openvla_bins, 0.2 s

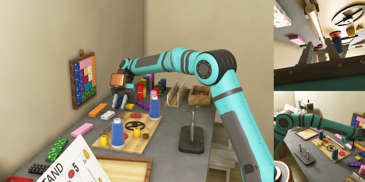R -89 75 1359, -22 86 -47, 96 8 -28, 34. Base. Camera 572, 0 -95 -31

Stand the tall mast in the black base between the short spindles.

129 141 132 128 128 128 79 128 128 128
